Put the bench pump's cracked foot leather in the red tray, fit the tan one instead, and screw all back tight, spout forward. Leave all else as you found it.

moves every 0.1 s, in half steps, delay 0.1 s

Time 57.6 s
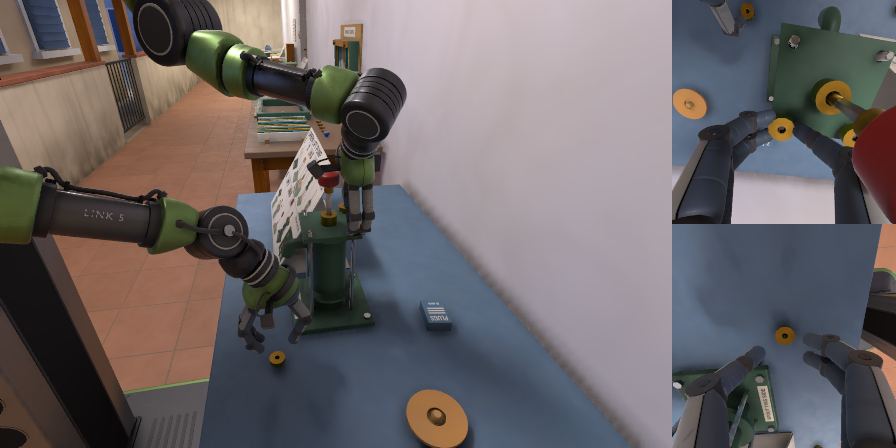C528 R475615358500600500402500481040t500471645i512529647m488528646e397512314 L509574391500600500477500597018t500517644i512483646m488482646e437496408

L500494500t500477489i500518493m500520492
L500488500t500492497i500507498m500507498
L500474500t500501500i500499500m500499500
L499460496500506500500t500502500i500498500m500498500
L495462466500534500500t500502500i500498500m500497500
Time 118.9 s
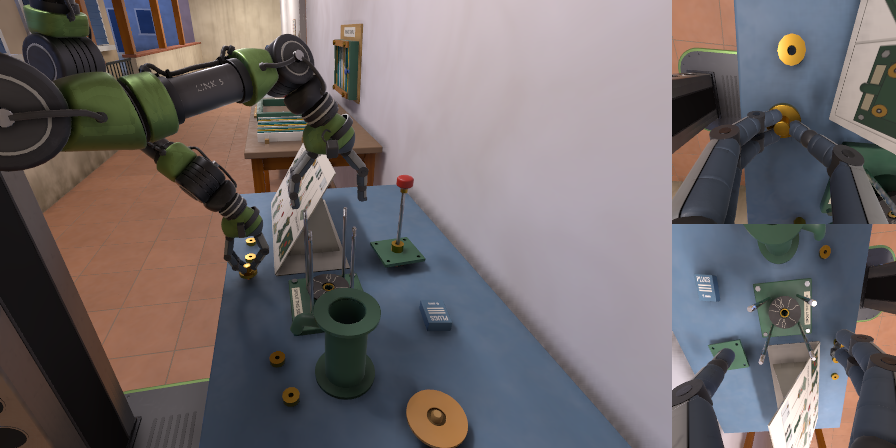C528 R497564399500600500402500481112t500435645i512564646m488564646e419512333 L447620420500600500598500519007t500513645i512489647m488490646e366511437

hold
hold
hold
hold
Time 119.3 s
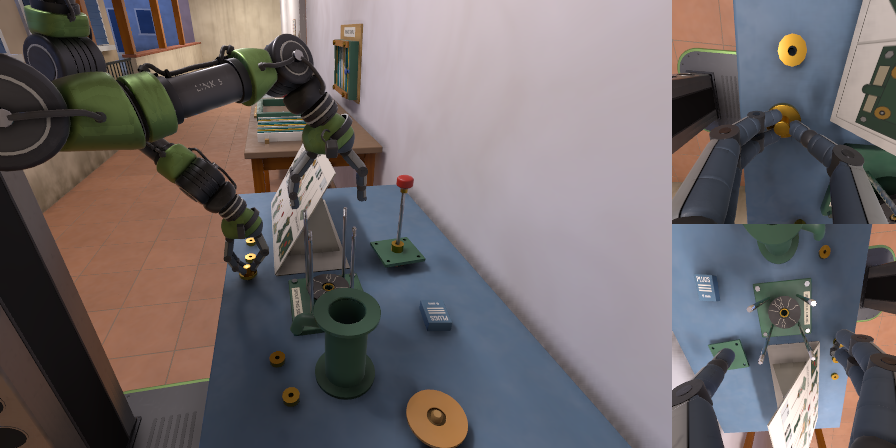C528 R497564399500600500402500482112t500435645i512564646m488564646e419512333 L447620420500600500598500519007t500513645i512489647m488490646e366511437

hold
L496500497
hold
hold
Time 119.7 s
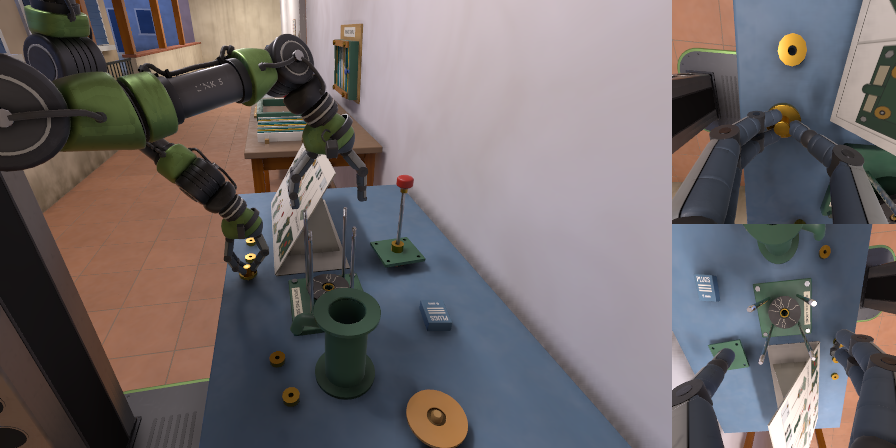C528 R497564399500600500402500482112t500435645i512564646m488564646e419512333 L447620420500600500598500519007t500513645i512489647m488490646e366511437

hold
R498542498 Lt500490496i500511496m500508497
R498584498 Lt500497499i500504499m500503499
R498624498 Lt500501500i500499500m500499500
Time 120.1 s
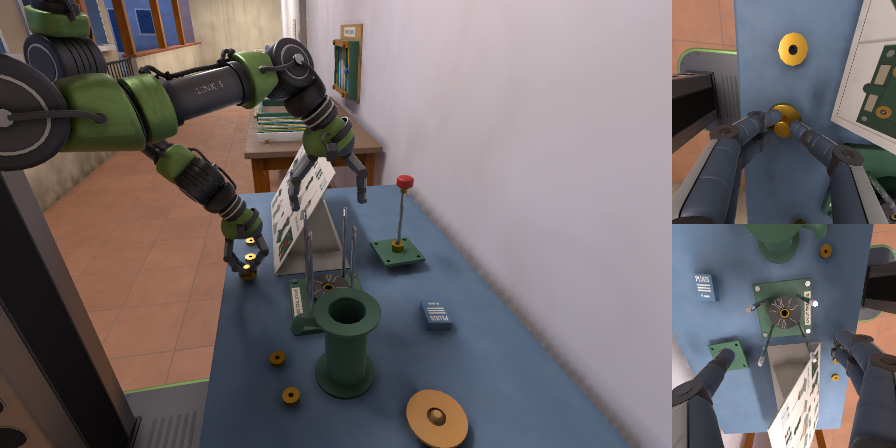C528 R497567399500600500402500482112t500435645i512564646m488564646e419512333 L447620420500600500598500519007t500513645i512489647m488490646e366511438

R498640498 L498496500t500502500i500498500m500498500
R496648497 L498478500t500503500i500496500m500496500
R496650497 L498458500t500504500i500496500m500496500
R496648499 L498440498t500511500i500488499m500489500
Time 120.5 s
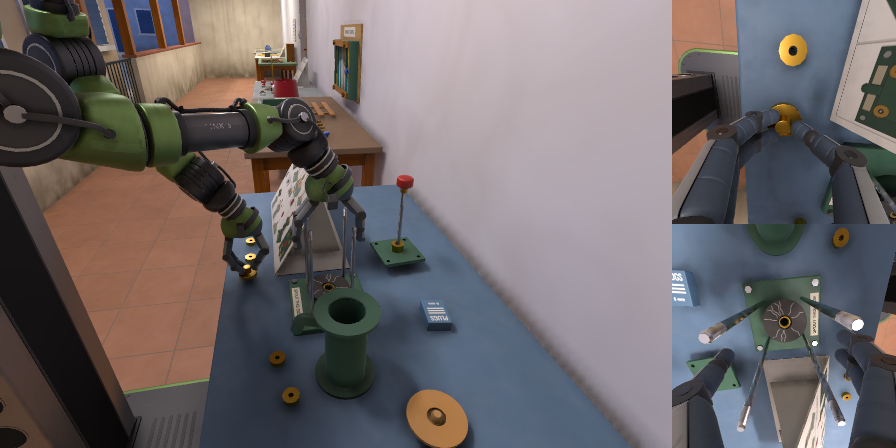C528 R497593398500600500402500482112t500435645i512564646m488564646e422512336 L447618420500600500598500519015t500517646i512485647m488486647e364510438

R496640499 L498436498t500508500i500490499
R496616499 L498452498
R496588499
R496552499 Li500499500
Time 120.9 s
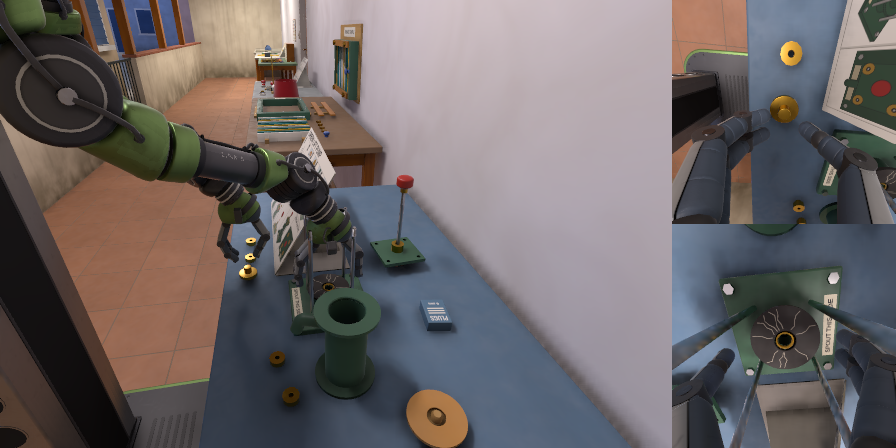C528 R497613398500600500402500482112t500435645i512564646m488564646e430509344 L447610420500600500598500519032t500525646i512476647m488477647e360509440

L498496500
hold
R496502497500500500500
hold
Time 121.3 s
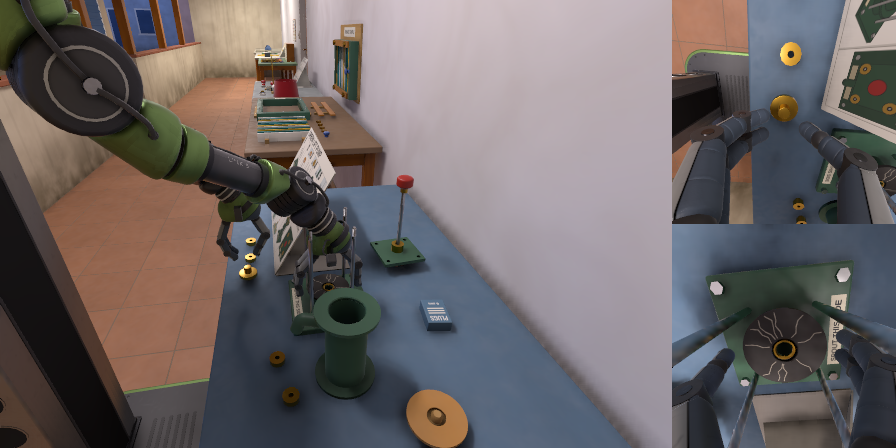C528 R497616398500600500402500482112t500435645i512564646m488564646e432508346 L447609420500600500598500519033t500525646i512476647m488476647e360509440

hold
Rt500505500i500495500m500495500 L500490498
Rt500512500i500487500m500487500 L500480498
Rt500512500i500487500m500487500
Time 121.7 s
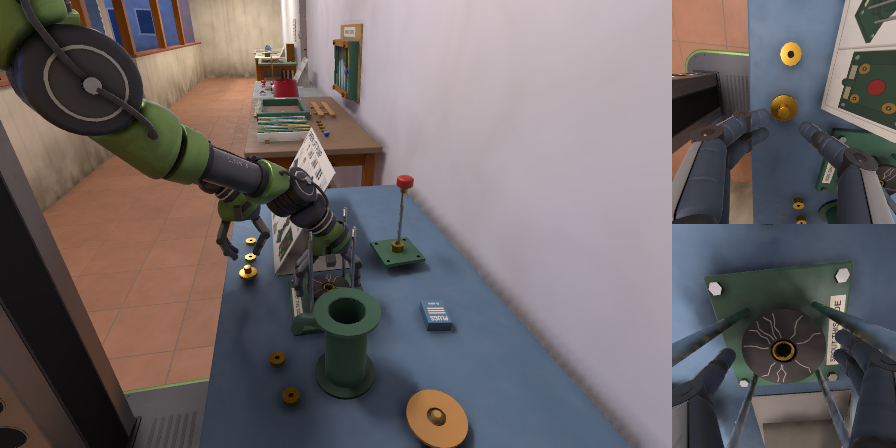C528 R497616398500600500402500482106t500438645i512561646m488561646e432508346 L447609420500600500598500519033t500525646i512476647m488476647e360509440

Rt500505501i500496501m500496501 L498488498
Rt500517500i500487501m500487501
Rt500505500i500496500m500496500
Rt500514500i500488500m500489500
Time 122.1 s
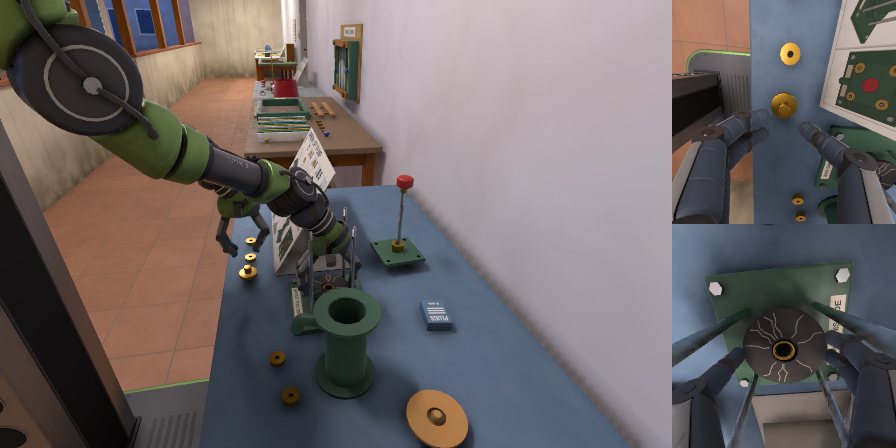C528 R497616398500600500402500482085t500449646i512551647m488551647e432508346 L447607420500600500598500519033t500525646i512476647m488476647e359509440

R498496500t500525498i500480499m500481499
R500482500t500526498
R500458500t500522498i500483499m500483499
R498418498t500517499i500486500m500486500
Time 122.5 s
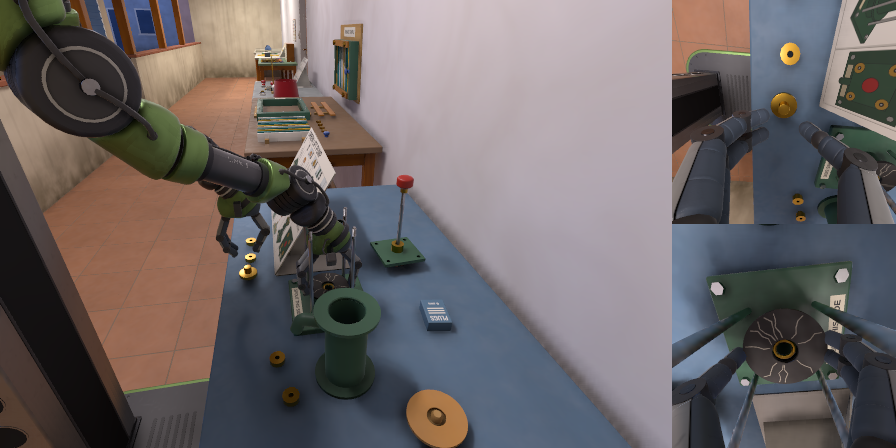C528 R497614398500600500402500482084t500450646i512550647m488551647e430508345 L447607420500600500598500519033t500525646i512476647m488476647e359509440

R498380498t500513500i500489500m500489500
R496354497t500509500i500491500m500492500
R496342499t500507500i500493500m500493500
R496338499t500506500i500494500m500494500
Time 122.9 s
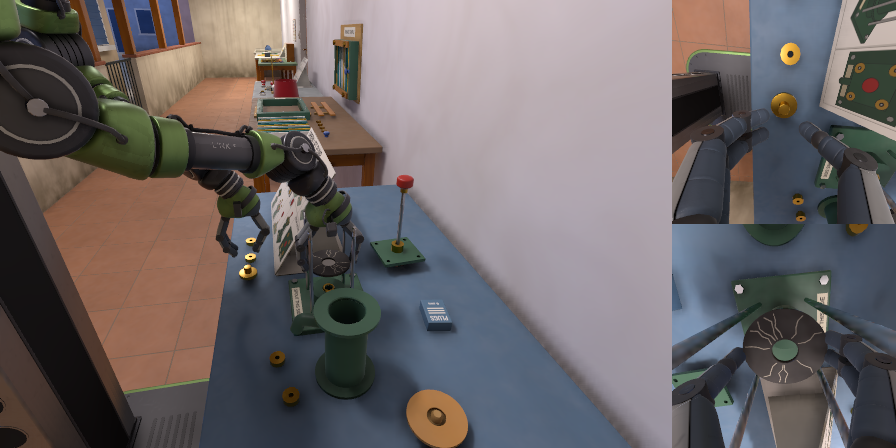C528 R497597398501600500402501482085t500449645i512551647m488551647e424511338 L447607420500600500598500519033t500525646i512476647m488476647e359509440

R497340493500502502500
R497360465500522502500i500495500m500495500
R497388426500544502500
R494434382500560502500t500506501
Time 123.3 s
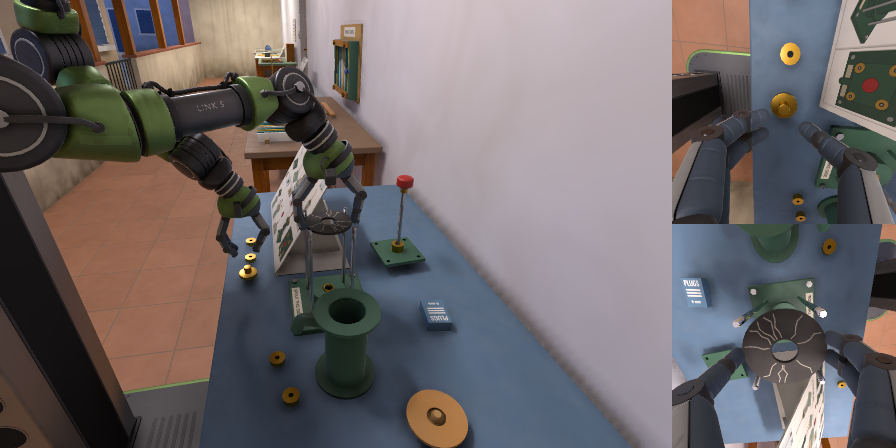C528 R497573396500600500401500487086t500448645i512551647m488551647e419512333 L447607420500600500598500519033t500525646i512476647m488476647e359509440

R493474349500568500500m500495500
R493506329498568500500
R490524322498566500500t500509500i500494500m500494500
R490534322498564500500t500511500i500492500m500492500
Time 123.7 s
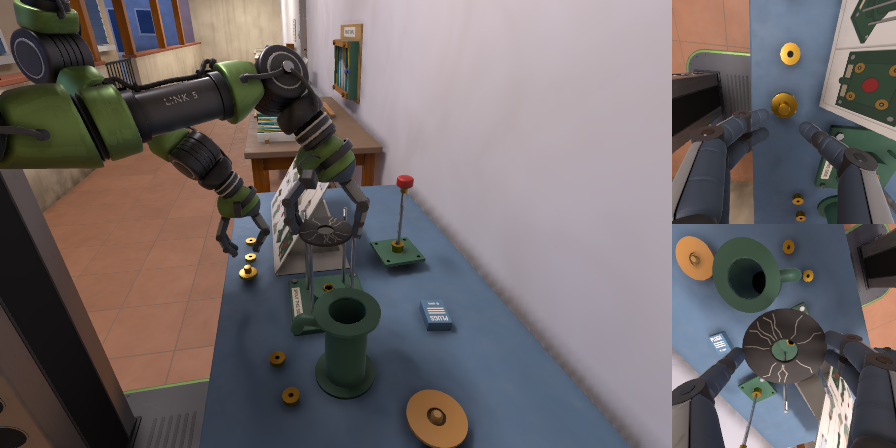C528 R496568373500600501403500523086t500448646i512551647m488551647e412513325 L447607419500600500598500519033t500525646i512476647m488476647e359509440

R488540322498564500500t500512500i500491500m500491500
R486544323498564500500t500510500m500492500
R484548323498562500500t500509500i500493500m500493500
R484550325498562500500t500507500i500494500m500494500
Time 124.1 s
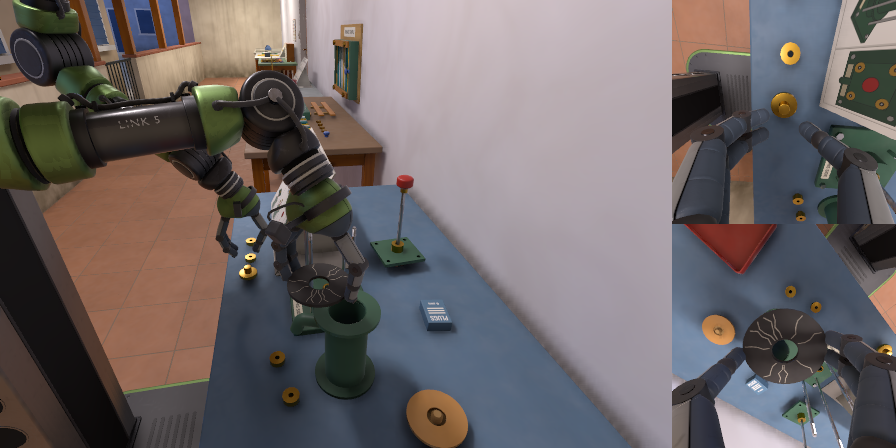C528 R495574345500600501416499555085t500449645i512551647m488551647e402513319 L447607419500600500598500519033t500525646i512476647m488476647e359509440

R481554326498562500500m500495500
R479558328496564499500t500506500i500495500
R479564328496566499500t500505500
R478574334496568499500m500496500
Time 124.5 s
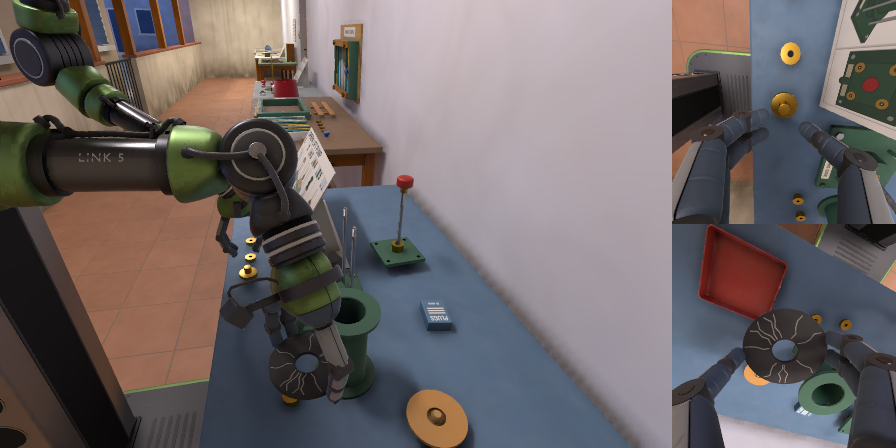C528 R491584314500600501444499583086t500448645i512551646m488551646e397513322 L447607419500600500598500519033t500525646i512476647m488476647e359509440

R477582344498570500500i500496500
R481590377498562500500t500505500
R487588418498550500500t500504500i500497500m500497500
R491566455496532499500
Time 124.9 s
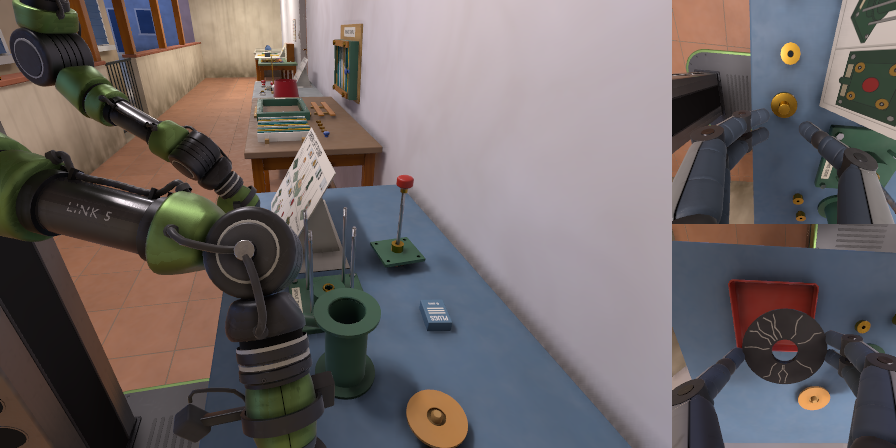C528 R489598293500600502475499597086t500448645i512551646m488551646e404513323 L447607419500600500598500519033t500525646i512476647m488476647e359509440

R494536478
Rt500503501
hold
Ri500497500
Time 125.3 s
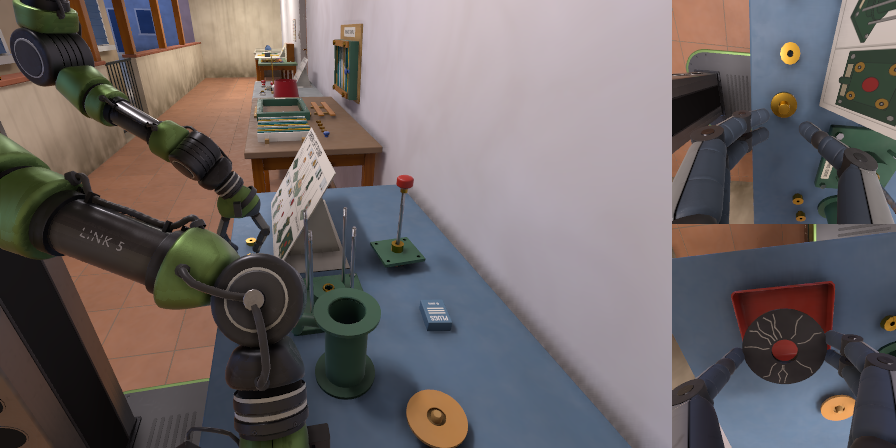C528 R488603290500600500482500598087t500447645i512551646m488551646e407513323 L447607419500600500598500519033t500525646i512476647m488476647e359509440

Rt500507500i500496500m500496500
Rt500510500i500493501m500493501
Rt500511500i500492501m500492501
Rt500509500
Rt500507500i500493500m500493500
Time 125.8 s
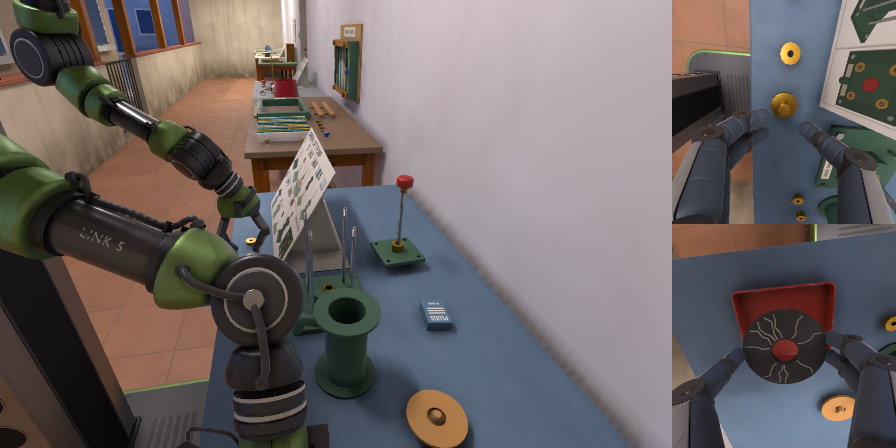C528 R488603290500600500482500598085t500449645i512551647m488551647e407513323 L447607419500600500598500519033t500525646i512476647m488476647e359509440

R498520502i500494500m500494500 L500516502
R493556503 L500544502
R491586504t500507500i500495500m500495500 L500566502
R493600503t500506500 L500576502
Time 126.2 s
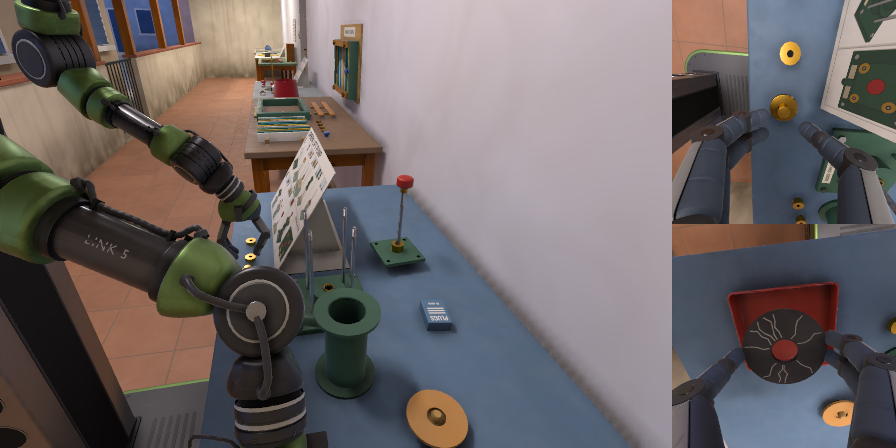C528 R488608290500600500482500598085t500448645i512551647m488551647e408513323 L447611420500600500598500519033t500525646i512476647m488476647e360509439

R495594503i500495500 L500564500
R498578502m500495500 L498540500
R496554501t500505501i500496500m500496500
R496530501500500500500
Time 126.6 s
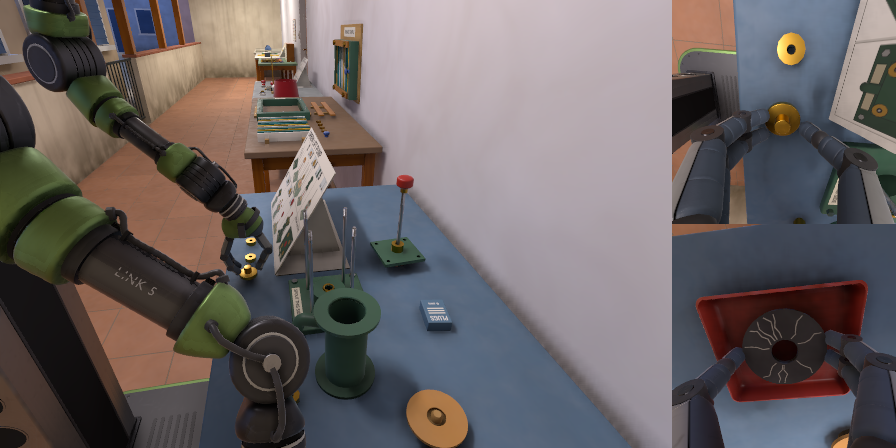C528 R487622291500600500482500598086t500448645i512551647m488551646e417513321 L448620420500600500598500519033t500525646i512476647m488476647e366511437

Rt500504500i500497500m500497500
Rt500507500i500495500m500495500
Rt500510500i500493500m500493500
Rt500509500
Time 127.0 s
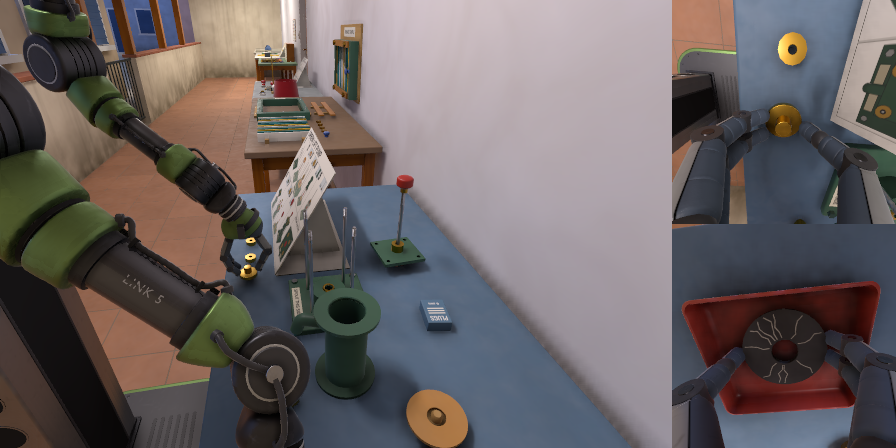C528 R487625291500600500482500598085t500449645i512551646m488551646e420513320 L447621420500600500598500519033t500525646i512476647m488476647e366511437

Rt500507500i500494500m500494500
Rt500505500i500496500m500496500
Rt500503500i500497500m500497500
Rt500501500i500499500m500499500
Rt500499500i500501500m500501500
Rt500498500i500502500m500502500
Rt500497500i500503500m500503500
Rt500496500i500504500m500504500
Rt500493500i500507500m500507500
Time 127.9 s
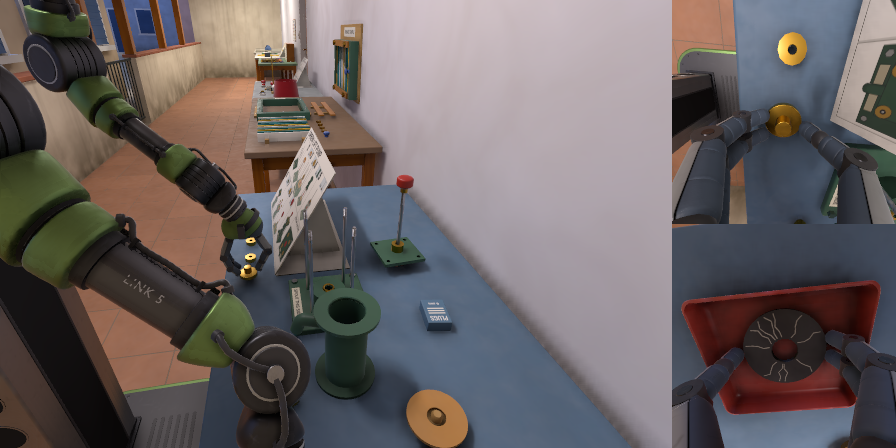C528 R487625291500600500482500598090t500446645i512553646m488553646e420513320 L447620420500600500598500519033t500525646i512476647m488476647e366511437

Ri500505500m500505500
hold
hold
R498494500
R498472500
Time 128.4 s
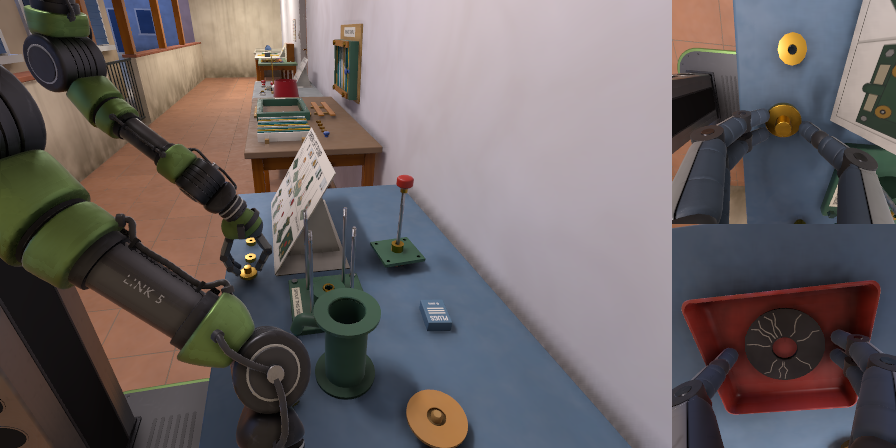C528 R487625291500600500482500598103t500439645i512559647m488559646e420513320 L447620420500600500598500519033t500525646i512476647m488476647e366511437

R498446500
R498428500
R498422500
R498442502
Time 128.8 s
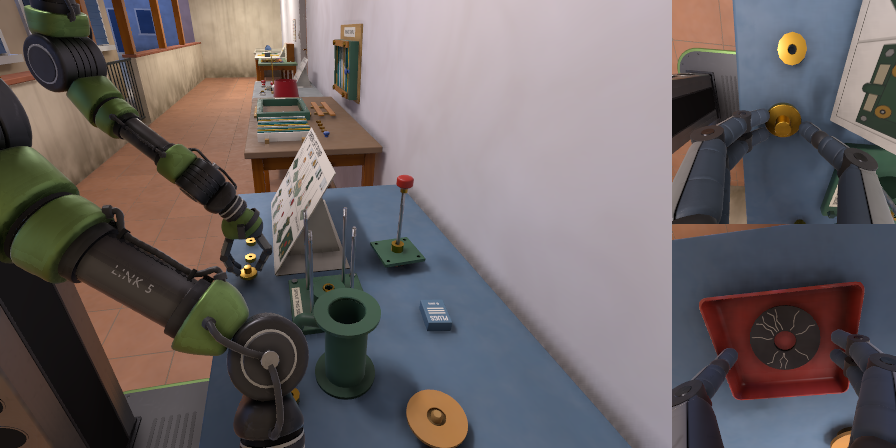C528 R487617291500600500482500598103t500439645i512559647m488559646e412513322 L447621420500600500598500519033t500525646i512476647m488476647e366511437

R498466502
hold
hold
hold
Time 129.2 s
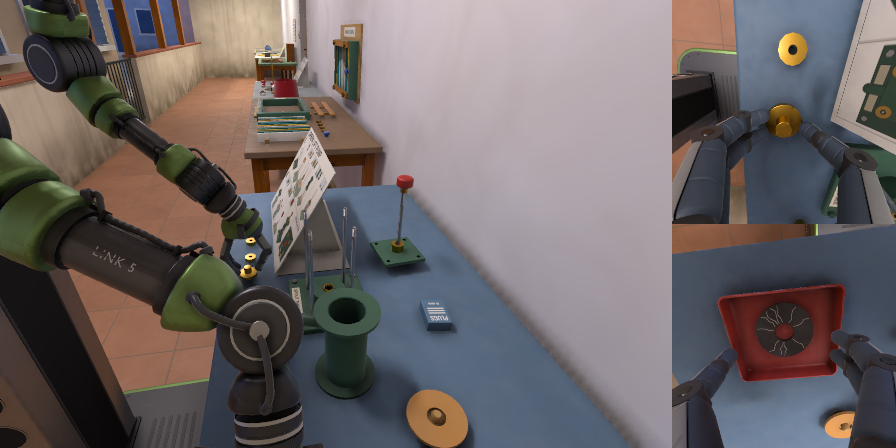C528 R487611291500600500482500598103t500439645i512559646m488559646e410513322 L447620420500600500598500519033t500525646i512476647m488476647e366511437

hold
Lt500494500i500505500m500505500
hold
Lt500494500i500505500m500505500
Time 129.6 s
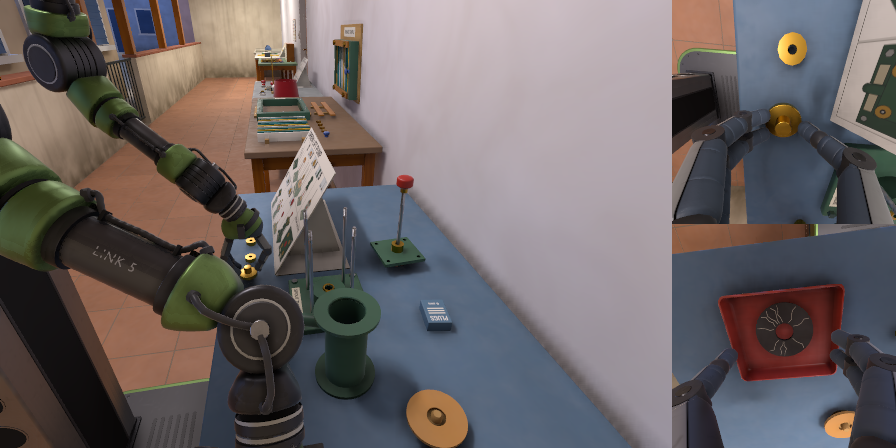C528 R487611291500600500482500598103t500439645i512559647m488559646e410513322 L447620420500600500598500519028t500523646i512478647m488478647e366511437

Lt500494500i500505500m500505500
Lt500494500i500505500m500505500
Lt500494500i500505500m500505500
Lt500494500i500505500m500506500
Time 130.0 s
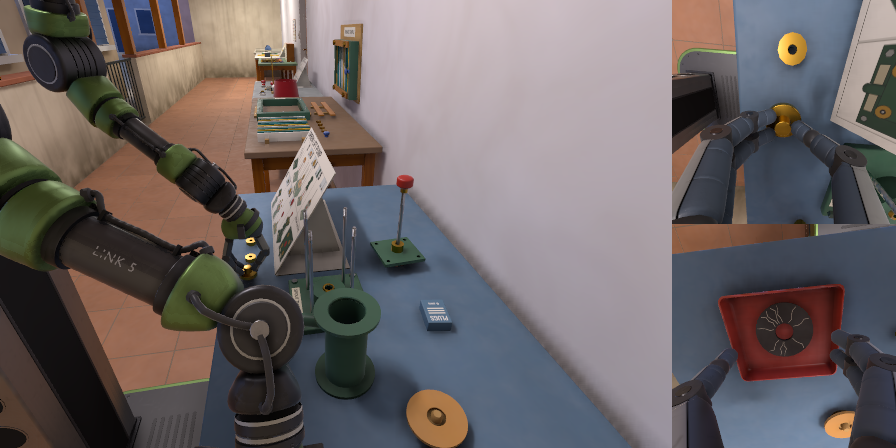C528 R487611291500600500482500598103t500439645i512559647m488559646e410513322 L447620420500600500598500519015t500515646i512484647m488484647e366511437

Lt500500499i500505500m500506500
Li500501500m500503500
Lt500493497i500503498m500503498
Lt500486495i500506497m500506497
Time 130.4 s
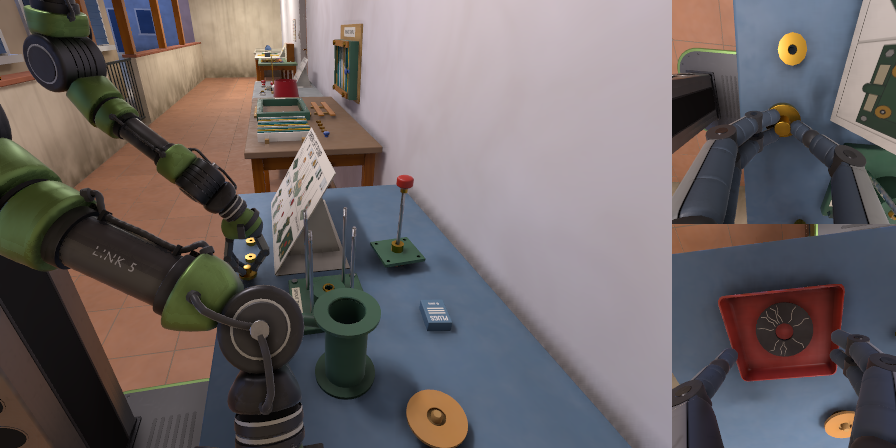C528 R487611291500600500482500598103t500439645i512559647m488559646e410513322 L447620420500600500598500519011t500515645i512487647m488488647e366511437

hold
L500486500t500490496i500507497m500507497
L500464500t500491497i500508497m500508497
L498454500
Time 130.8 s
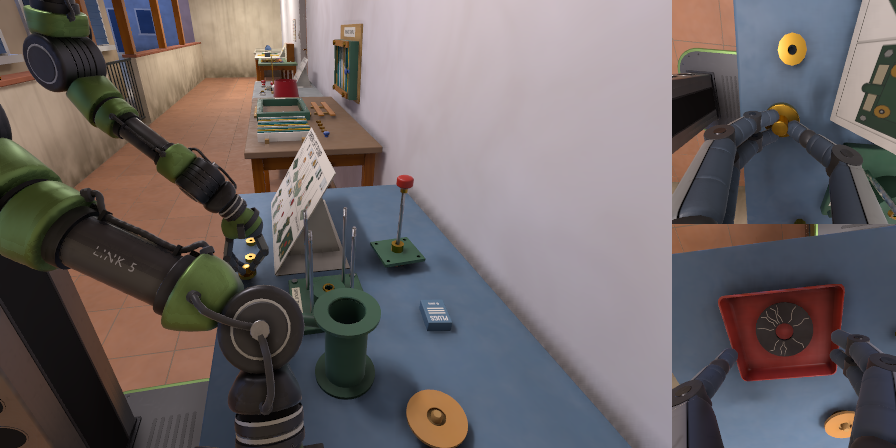C528 R487611291500600500482500598103t500439645i512559647m488559646e410513322 L447620420500600500598500519008t500511645i512486646m488488647e366511437

L498464500
L498480500t500490496i500509497
Lt500489495i500510496m500510496
Lt500488495i500511496
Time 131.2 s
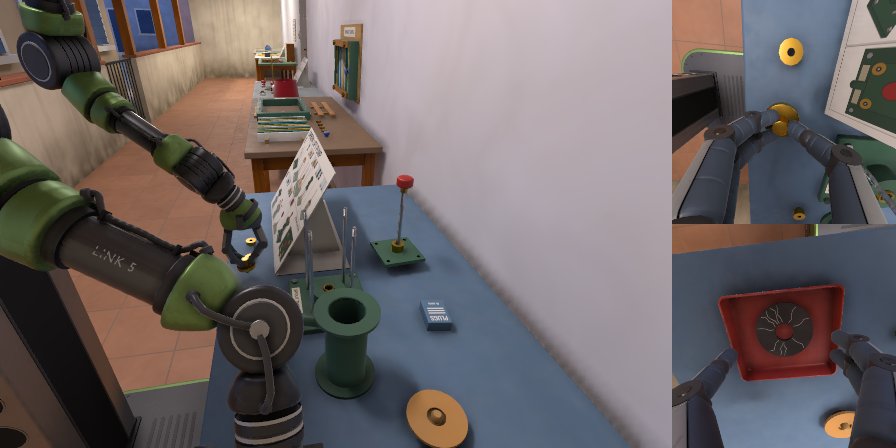C528 R487611291500600500482500598103t500439645i512559647m488559646e410513322 L447615420500600500598500519007t500511645i512486646m488488647e363510439

Li500512495m500511495
hold
R498498500 L498496500
Re496510501 Le493508503
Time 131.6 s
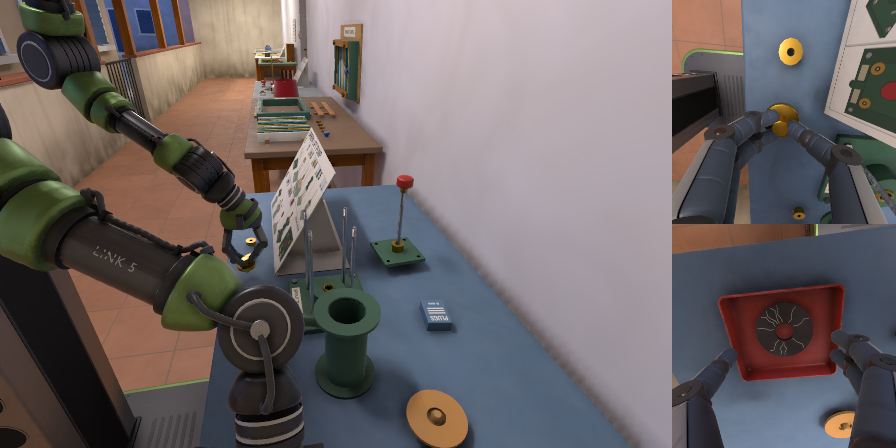C528 R487611291500600500482500598103t500439645i512559647m488559646e410513322 L447614420500600500598500519007t500511645i512486646m488489646e362510439

Re491520502 Le489516504
R498498500e485532503 Le484526507
Re481540504 Le480532508
Re481544504 L500498500e478538508
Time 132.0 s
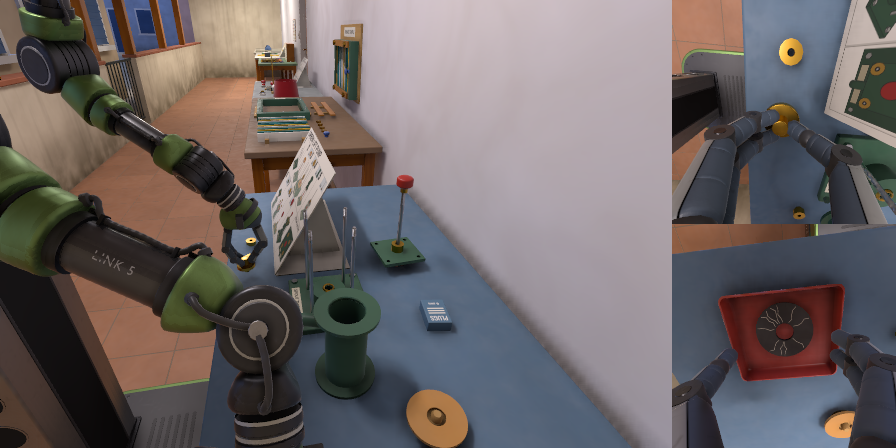C528 R487611291500600500482500598103t500439645i512559647m488559646e408517323 L447614420500600500598500519007t500511645i512486646m488489646e360513439

R500498500e481546504 Le478540508
Re483544503 Le480538508
R498500500e487540503 Le484534507
Re491530502
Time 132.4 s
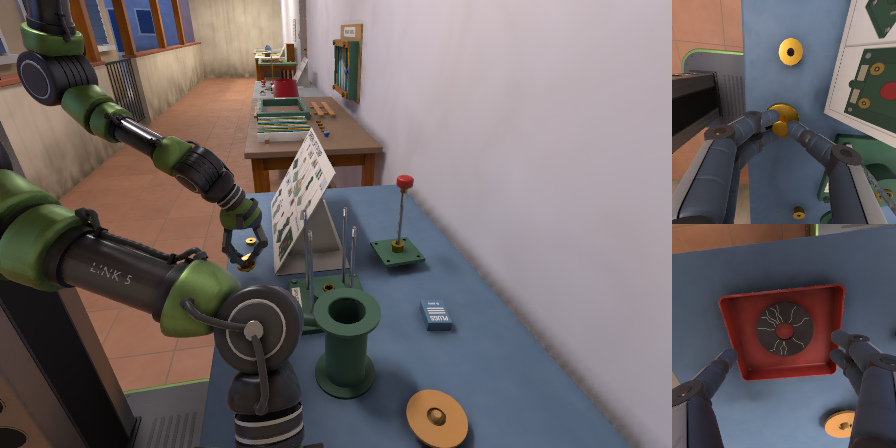C528 R487611291500600500482500598103t500439645i512559647m488559646e405525323 L448614420500600500598500519007t500511645i512486646m488489646e357519440

L498500502
hold
hold
hold
R530490523500478500500t500496500i500505500m500505500
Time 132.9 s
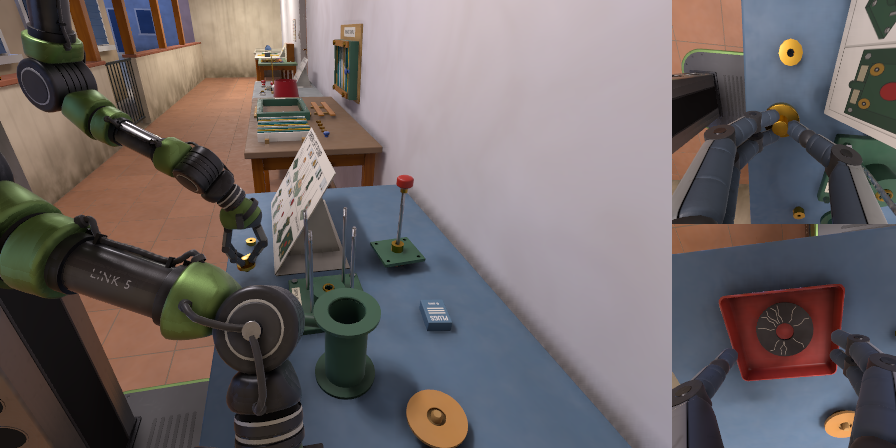C528 R487611291500600500482500598103t500439645i512559647m488559646e404527323 L447614420500600500598500519007t500511645i512486646m488489646e356521441

R564480548500454500500
R597476573500438500500
R615480585500434500500
R623482593502434500500
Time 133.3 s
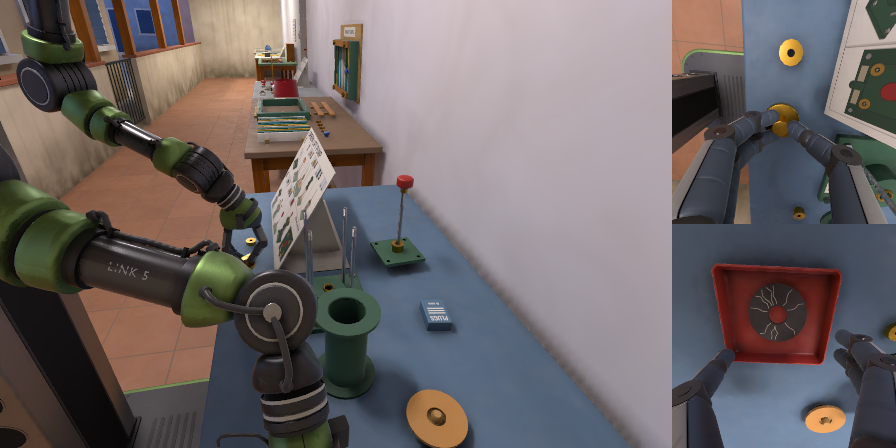C528 R495609296500600500464500593111t500435645i512563647m488563646e407527323 L447614420500600500598500519007t500511645i512486646m488489646e356521440

R627480596502436498500
R629478596502438498500
R627476596500438498500
R627476596500436498500
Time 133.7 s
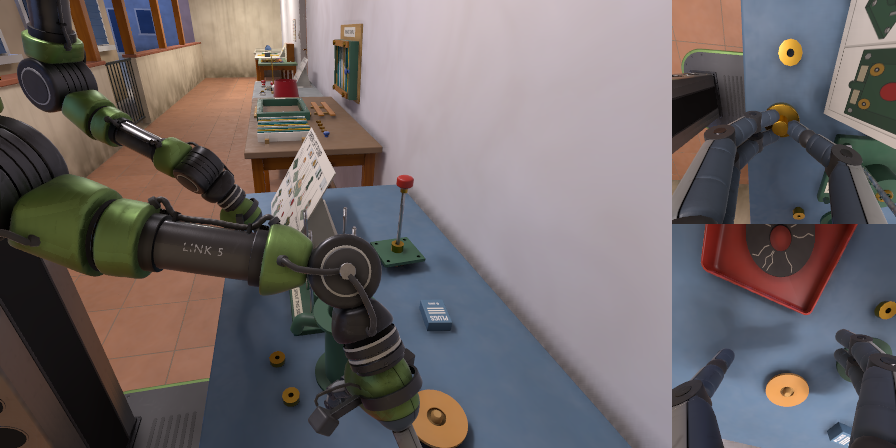C528 R515606311499600500433500575111t500435645i512564647m488564646e421526323 L448614420500600500598500519007t500511645i512486646m488489646e356521440

R622480593502434498500
R599498576502440498500
R571516554502450498500
R539520531500468498500
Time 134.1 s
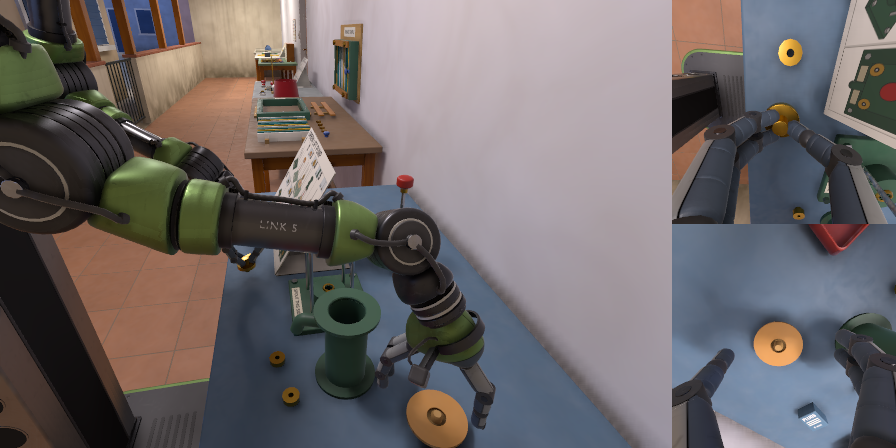C528 R535604326499600500411499546111t500435645i512564647m488564646e438522326 L448614420500600500598500519007t500511645i512486646m488489646e356521441

hold
hold
hold
hold
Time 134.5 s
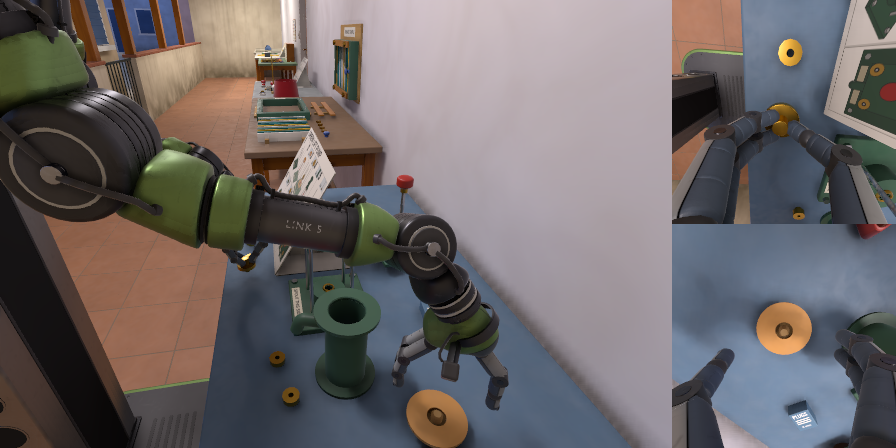C528 R540606330500600500406500534111t500435645i512564647m488564646e443520327 L448614420500600500598500519007t500511645i512486646m488489646e356521441

hold
hold
hold
R498524500
R500550500
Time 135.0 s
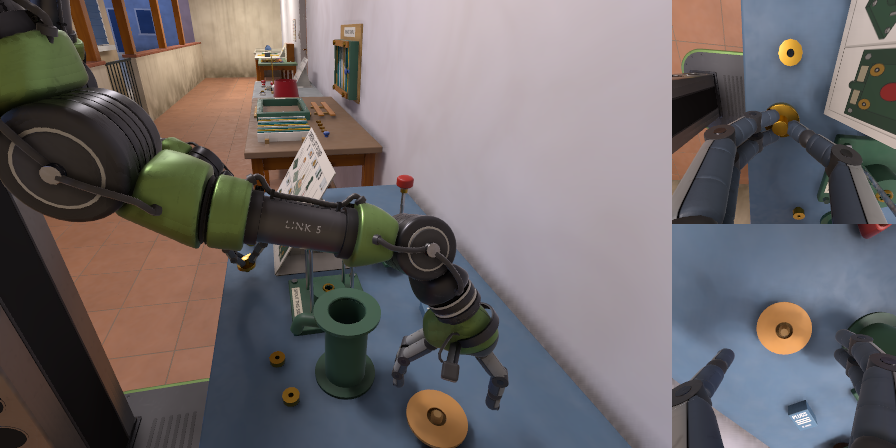C528 R540606330500600500406500534111t500435645i512564647m488564646e443520327 L448614420500600500598500519007t500511645i512486646m488489646e356521441

R500568500
R500570500
R498566500
R498560500
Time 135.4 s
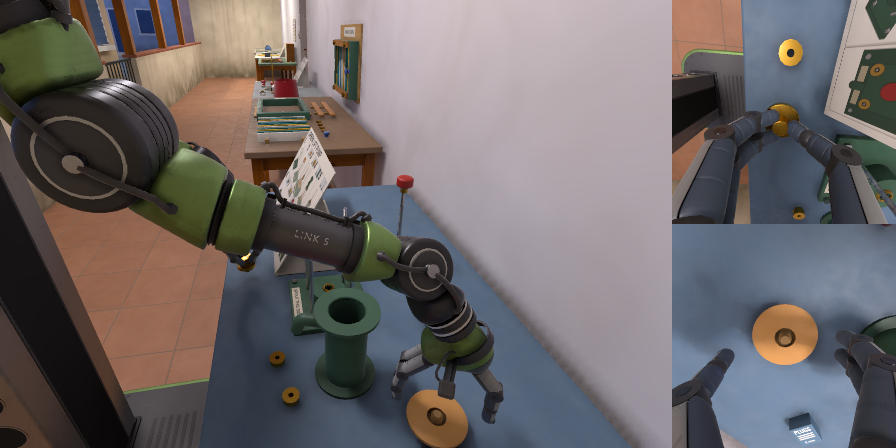C528 R541616330500600500406500534112t500435645i512564647m488564646e449518327 L447614420500600500598500519007t500511645i512486646m488489646e356521441

R496542501
R496520501502498500500
R496506501
hold
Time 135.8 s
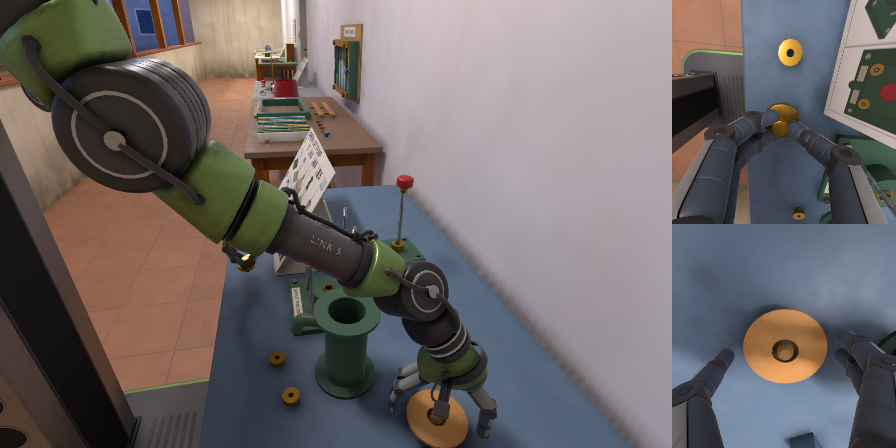C528 R541624330500600500406500534112t500435645i512564647m488564646e457514328 L448614420500600500598500519007t500511645i512486646m488489646e356521441

hold
hold
Rt500506500i500496500m500495500
Rt500513500i500488500m500488500
Rt500512500i500488500m500488500
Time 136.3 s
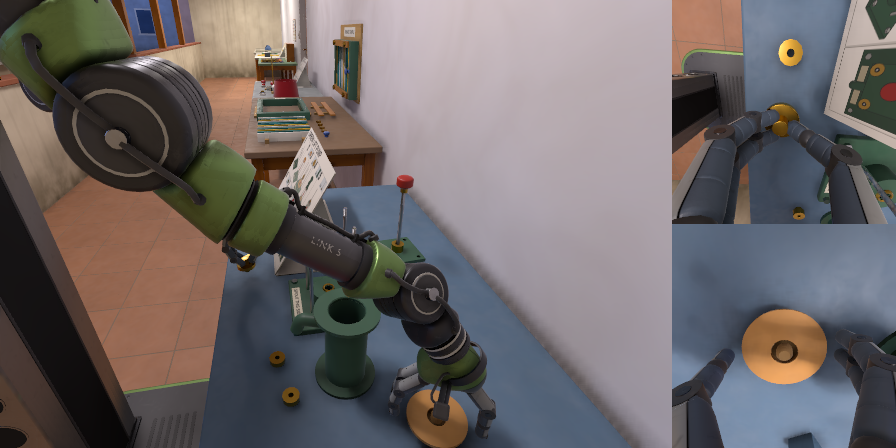C528 R540624330500600501406499533109t500436645i512563647m488563646e457514328 L447614420500600500598500519007t500511645i512486646m488489646e356521441

Rt500505501i500497501m500496501
R498498500t500517500i500488500m500487500
Rt500504500i500497500m500497500
Rt500512500i500490500m500490500
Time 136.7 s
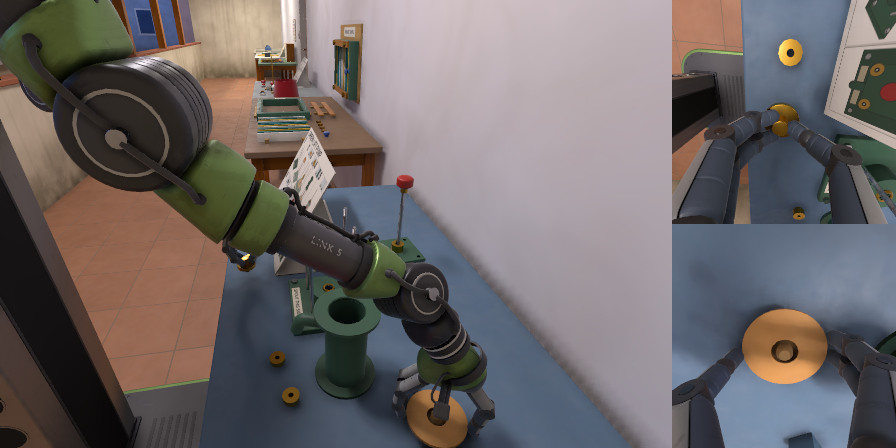C528 R540624330500600501406499533085t500450646i512552647m488552647e457514328 L447614420500600500598500519007t500511645i512486646m488489646e356521441

Rt500521499i500484500m500482500
R498494500t500520499i500485500m500483500
R498472500t500517499i500487500m500486500
R498446500t500513499i500490500m500489500
R498422500t500509500i500492500m500491500
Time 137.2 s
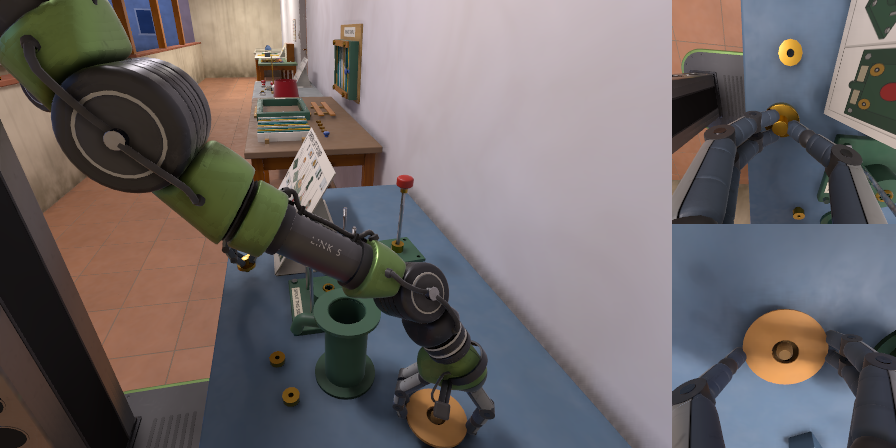C528 R540623330500600500406500533084t500450646i512551647m488552647e456514328 L448614420500600500598500519007t500511645i512486646m488489646e356521441

R497406504500498500500t500507500i500494500m500493500 Li500513495
R494382517500492500500t500505500i500495500m500494500
R488362536500486500500t500505500i500496500m500495500
R477354563500480500500t500504500i500497500m500496500
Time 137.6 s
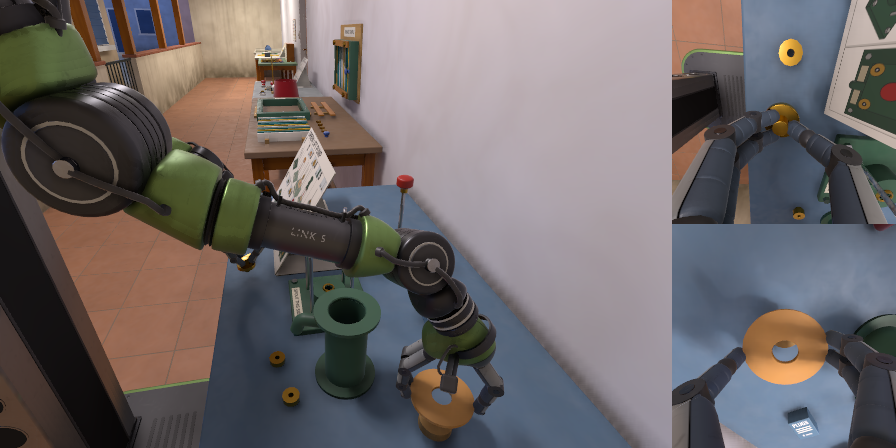C528 R540606331500600500405500531085t500449645i512551647m488552647e442521327 L447614420500600500598500519007t500511645i512487646m488489646e356521441

R466358585500476500500
R451370606500474500500
R440382618500472502500i500497500
R428398628500472502500t500504500i500498500
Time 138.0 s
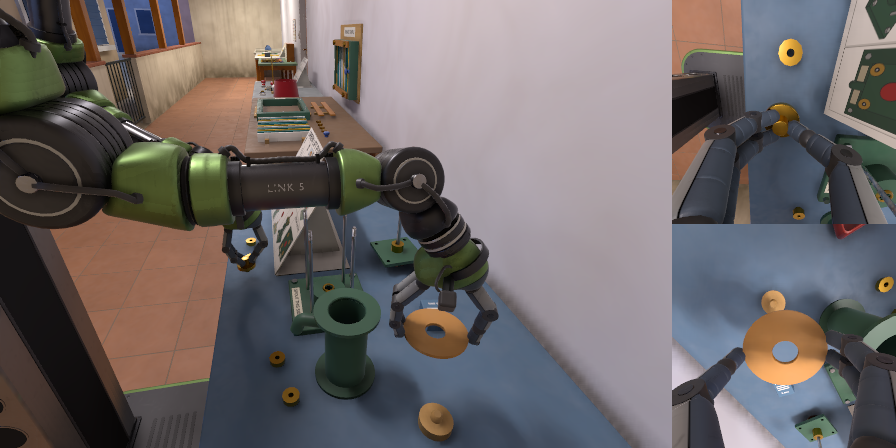C528 R535584345501600500402501519086t500449645i512551647m488552646e432524329 L447614420500600500598500519007t500511645i512487646m488489646e356521441

R419412632500474502500t500503500i500499500m500497500
R410426636502474502500t500502500
R406436638502476502500
R400448638502476502500
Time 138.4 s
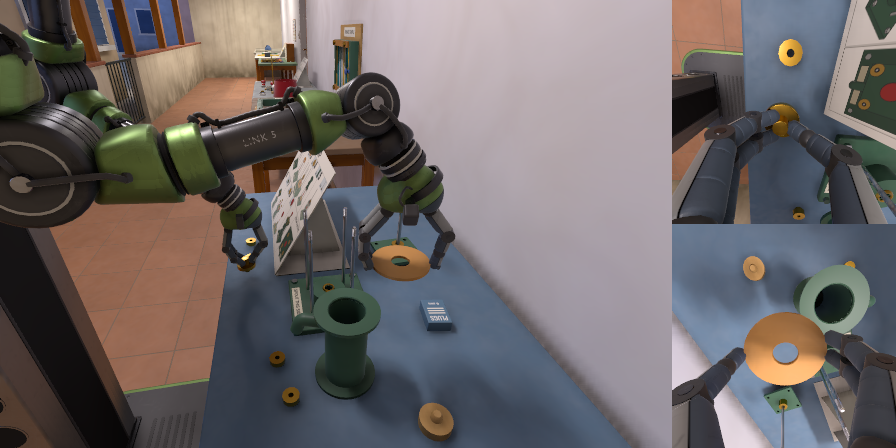C528 R524571363501600500400501506086t500449645i512551647m488553646e428525330 L447614420500600500598500519007t500511645i512487646m488489646e356521441

R396456638502476500500i500500501m500498500
R393470633502476500500i500500501
R395482623500476500500t500501501i500499500
R417504595500480502500t500504501i500497500m500495501
